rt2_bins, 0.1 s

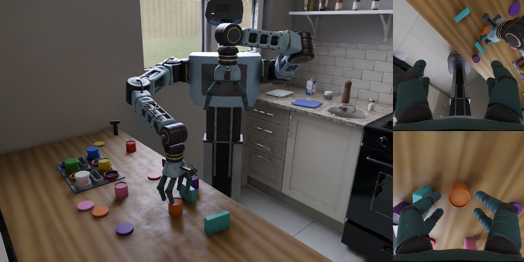R 563 -147 78, 0 0 -100, 85 -52 1, 61, tips 19 -38 131, 19 38 131, -19 38 131, -19 -38 130. L 485 19 379, 0 0 -100, 0 -100 0, 112, tips 19 66 131, 19 -66 131, -19 -66 131, -19 66 131. Base. Camera 1446 32 648, -93 -11 -35, -11 99 0

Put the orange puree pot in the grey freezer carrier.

0 128 128 124 128 128 128 121 128 131 128 128 126 128 128 126 128 128 130 128 128 128 128 128 128 128 0 128 128 128 128 128 128 128 128 128 128 128 128 128 128 128
